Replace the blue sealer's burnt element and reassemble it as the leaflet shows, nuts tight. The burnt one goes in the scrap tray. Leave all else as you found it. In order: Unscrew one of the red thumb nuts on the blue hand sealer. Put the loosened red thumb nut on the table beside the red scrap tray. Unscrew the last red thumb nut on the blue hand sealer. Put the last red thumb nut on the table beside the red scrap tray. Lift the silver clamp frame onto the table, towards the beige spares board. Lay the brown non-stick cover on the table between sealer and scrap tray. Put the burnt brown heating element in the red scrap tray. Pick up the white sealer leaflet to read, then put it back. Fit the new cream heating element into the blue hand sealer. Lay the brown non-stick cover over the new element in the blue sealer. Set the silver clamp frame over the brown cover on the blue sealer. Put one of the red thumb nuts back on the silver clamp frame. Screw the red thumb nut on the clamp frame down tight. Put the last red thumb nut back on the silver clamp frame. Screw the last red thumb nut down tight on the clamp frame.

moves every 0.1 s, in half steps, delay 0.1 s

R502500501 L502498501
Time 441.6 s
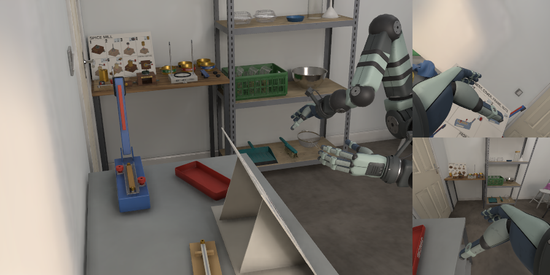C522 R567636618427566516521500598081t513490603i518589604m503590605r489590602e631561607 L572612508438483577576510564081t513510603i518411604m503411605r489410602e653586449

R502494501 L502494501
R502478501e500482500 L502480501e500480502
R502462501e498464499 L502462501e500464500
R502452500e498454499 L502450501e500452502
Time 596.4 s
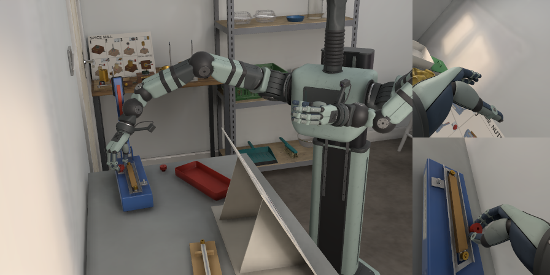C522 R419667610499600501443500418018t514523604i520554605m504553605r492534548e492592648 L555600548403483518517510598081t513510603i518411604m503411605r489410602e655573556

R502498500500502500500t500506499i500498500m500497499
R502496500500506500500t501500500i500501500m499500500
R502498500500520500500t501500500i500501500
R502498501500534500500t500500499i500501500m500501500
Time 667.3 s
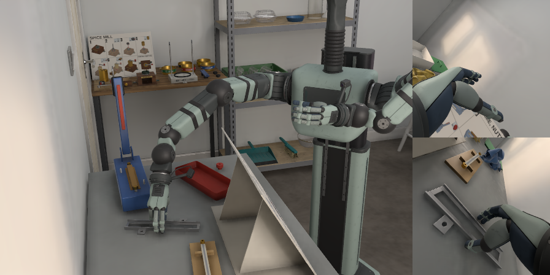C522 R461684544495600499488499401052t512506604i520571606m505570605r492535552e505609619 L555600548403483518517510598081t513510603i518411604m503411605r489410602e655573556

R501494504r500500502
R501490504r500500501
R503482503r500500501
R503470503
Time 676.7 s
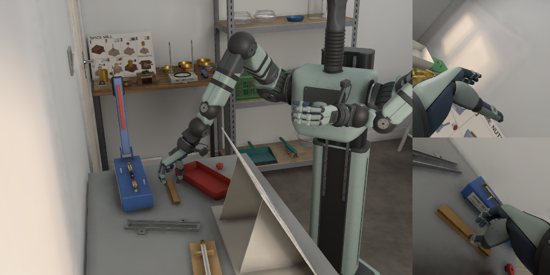C522 R463675598496600497403495477028t513519604i520560605m505559605r492534555e525572624 L555600548403483518517510598081t513510603i518411604m503411605r489410602e655573556

R455422502
R424448502502498500500
R402476503502498500500
R396496502502498500500
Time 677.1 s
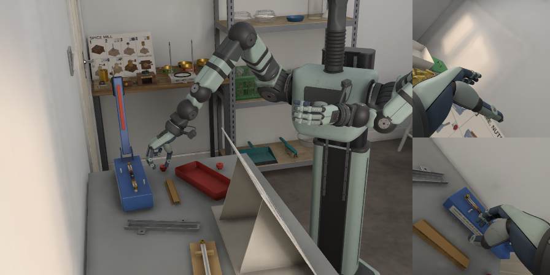C522 R452661598496600499403496476028t513519604i520560605m505559605r492534555e525566631 L556600548403483518517510598081t513510603i518411604m503411605r489410602e655573556

R396510504502498501500
R408514503502498501500
R446508505
hold
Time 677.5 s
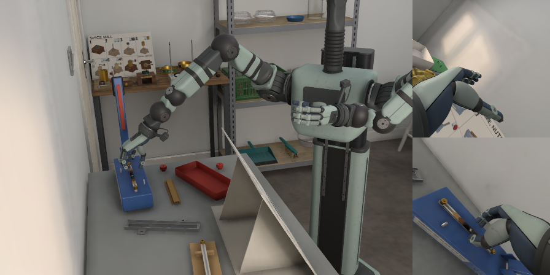C522 R432663599496600500403497475028t513519604i520560605m505559605r492534555e512575633 L555600548403483518517510598081t513510603i518411604m503411605r489410602e655573556

hold
hold
hold
hold
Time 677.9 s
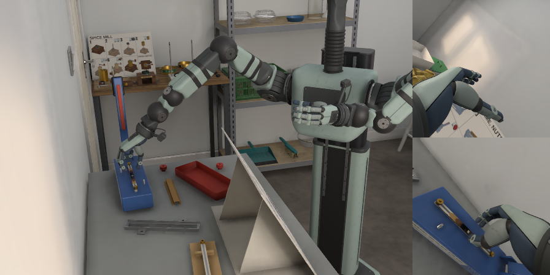C522 R431663599496600500403496475028t513519604i520560605m505559605r492534555e510576633 L555600548403483518517510598081t513510603i518411604m503411605r489410602e655573556

R500500500
R500500500
hold
hold
R502500501
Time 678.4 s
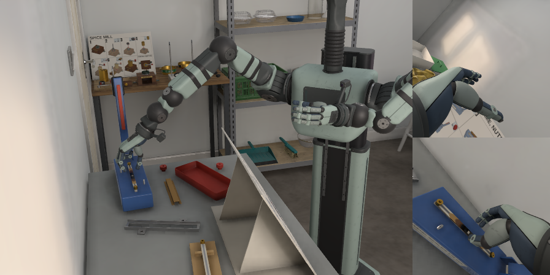C522 R431663599496600500403496475028t513519604i520560605m505559605r492534555e510576633 L555600548403483518517510598081t513510603i518411604m503411605r489410602e655573556

R502512501t500503500i500497500m500498500
R502524501t500504500i500499500m500499500
R502528501t500501500
R502524501t499500500i500499500
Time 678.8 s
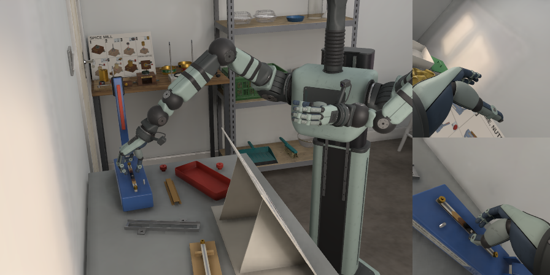C522 R431667599496600500403496475024t513521604i520558605m505558605r492534555e509578632 L555600548403483518517510598081t513510603i518411604m503411605r489410602e655573556

R502516501t500504499i500497499m500498499
R502506501t500501500i500499500m500499500
R502500501t500501500
Rt500504499i500498500m500498500r500500499
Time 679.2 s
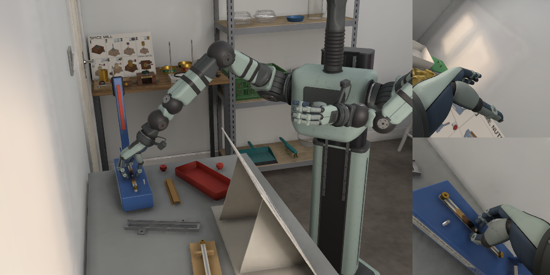C522 R431670599496600500403496475022t513523604i520557605m505557605r492534555e508580631 L555600548403483518517510598081t513510603i518411604m503411605r489410602e655573556

Rt500499500i500501500m500501500r500500501
Rt500503500i500499500m500499500r500500499
Rt500498501i500500501m500500501r500500501
Rt500498501
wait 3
R500500502500498498500
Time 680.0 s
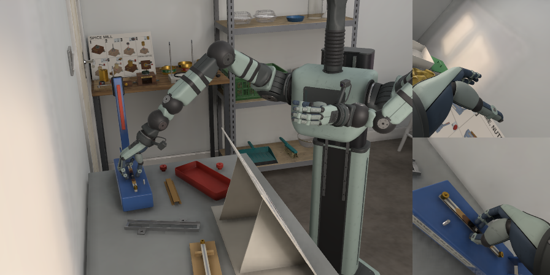C522 R431670599496600500403496475021t513522605i520556606m505556606r492534556e508580631 L555600548403483518517510598081t513510603i518411604m503411605r489410602e655573556

hold
R499500504
hold
hold
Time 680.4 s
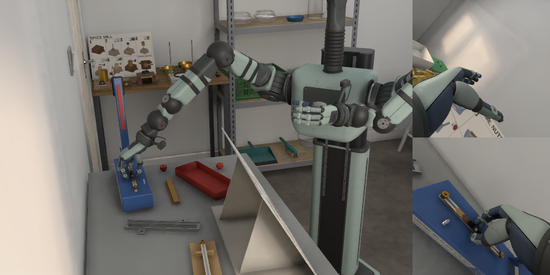C522 R431670599497600500404497474021t513522605i520556606m505556606r492534556e508580632 L555600548403483518517510598081t513510603i518411604m503411605r489410602e655573556

R502498500498498500500
hold
R502498501500500500500
hold
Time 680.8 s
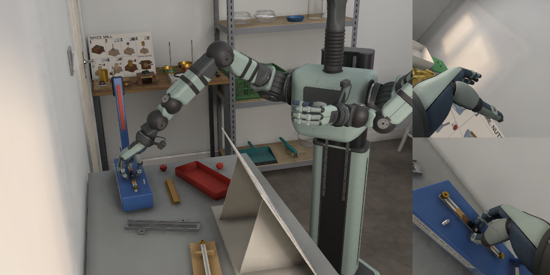C522 R431670599497600499404497473021t513522605i520556606m505556606r492534556e507580632 L555600548403483518517510598081t513510603i518411604m503411605r489410602e655573556

hold
R502500501
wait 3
R500496502
hold
hold
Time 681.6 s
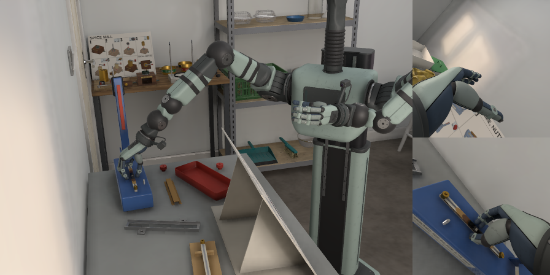C522 R431670599497600500404497473021t513522605i520556606m505556606r492534556e508580632 L555600548403483518517510598081t513510603i518411604m503411605r489410602e655573556

R502498501
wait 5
R502496501
hold
hold
hold
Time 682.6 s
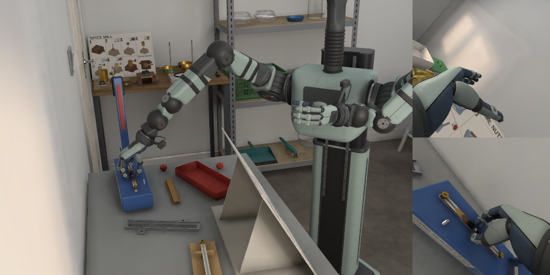C522 R431670599497600500404497473021t513522605i520556606m505556606r492534556e508580632 L555600548403483518517510598081t513510603i518411604m503411605r489410602e655573556

hold
R500500500
hold
R502500501
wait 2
Rt500503500i500496500m500497500
